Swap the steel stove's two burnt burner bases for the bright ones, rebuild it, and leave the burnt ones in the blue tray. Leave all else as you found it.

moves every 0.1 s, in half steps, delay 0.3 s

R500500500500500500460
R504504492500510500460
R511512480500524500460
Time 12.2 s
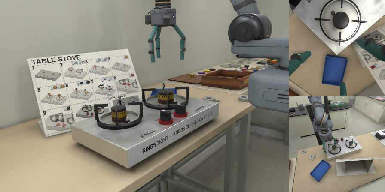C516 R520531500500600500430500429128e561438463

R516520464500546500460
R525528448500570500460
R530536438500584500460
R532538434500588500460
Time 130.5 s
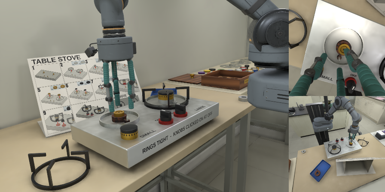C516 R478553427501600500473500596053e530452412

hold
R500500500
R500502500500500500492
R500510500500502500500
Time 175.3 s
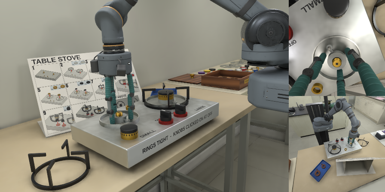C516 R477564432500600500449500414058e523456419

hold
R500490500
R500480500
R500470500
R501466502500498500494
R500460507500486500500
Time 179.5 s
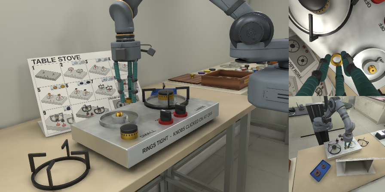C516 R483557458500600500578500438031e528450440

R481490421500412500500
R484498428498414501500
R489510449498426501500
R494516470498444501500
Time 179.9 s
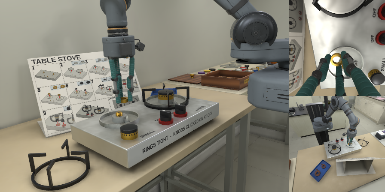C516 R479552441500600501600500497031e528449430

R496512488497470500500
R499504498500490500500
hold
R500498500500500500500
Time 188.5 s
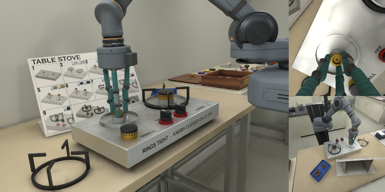C516 R477559432500600500587500550032e524451425

R500500500500612500500
R500500500499612498500
R500500500499612498500
R500500500500612500500e501506484
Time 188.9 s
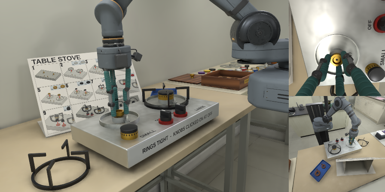C516 R477559432500600500598500478032e524452424

R500500500500612500500
R500500500500612500500
R500500500500614500500
R500500500500614500500
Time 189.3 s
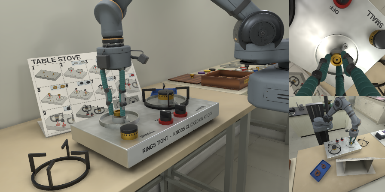C516 R477560432500600500550500413032e524452421

R500500500500612500500
R500500500500612500500
R500500500500612500500
R500500500500612500500
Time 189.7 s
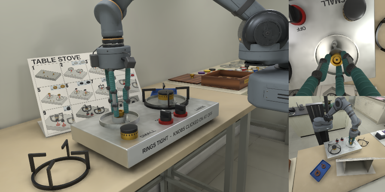C516 R477560432500600500468500405032e525454419

R500500500500612500500
R500500500500612500500e505510489
R500500500500612500500
R500500500500612500500
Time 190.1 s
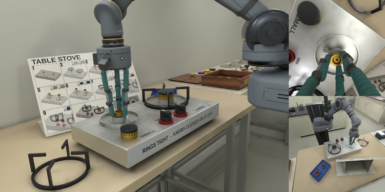C516 R477560432500600500409500459032e525455418

R500500500500614500500
R500500500500612500500
R500500500500612500500
R500500500500606500510
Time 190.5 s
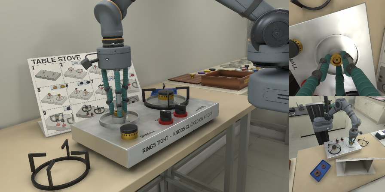C516 R477560432500600500408500540032e526457416

R500500500500570500506
R500500500500532500500
hold
hold
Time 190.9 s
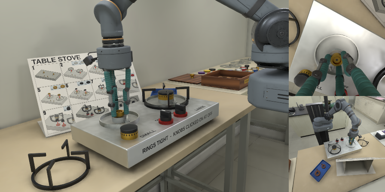C516 R477560432500600500467500594033e526458415

hold
hold
R500500500500454500500e502500499
R500500500500408500500
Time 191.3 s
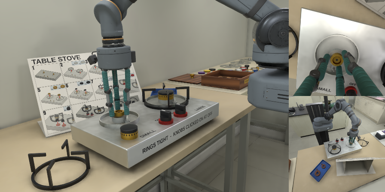C516 R477560432500600500480500598038e526459415

R500500500500390500500
R500500500500388500500
R500500500498388501500
R500500500498388501500
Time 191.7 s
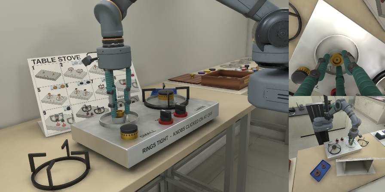C516 R477560432500600501441500581038e526458415

R500500500500388500500
R498500501500388500500
R500500500500388500500
R500500500500388500500e500498503
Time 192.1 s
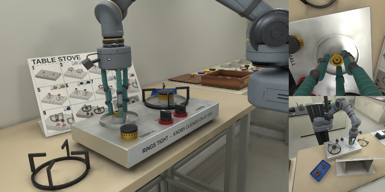C516 R477560432500600500401500511038e525456417

R500500500500388500500
R500500500500386500500
R501500502500386500500
R501500502500388500500
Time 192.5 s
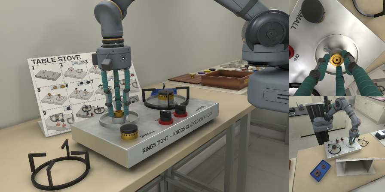C516 R477560432500600500425500434038e525455418

R500500500500388500500
R500500497499388498500
R500500500499388498500
R500500500500388500500
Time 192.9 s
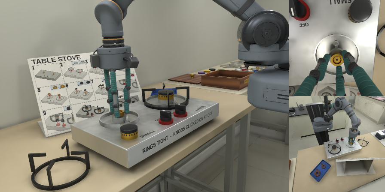C516 R477560432500600501499501400038e525453420

R500500500498388501500
R500500500500388500500e499498506
R500500500500388500500
R499500498500388500500
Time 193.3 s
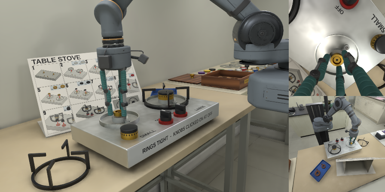C516 R477560432500600500574500432038e524452422

R500500500500388500500
R501500502500394500462
R501500502500430500500
R500500500500470500500
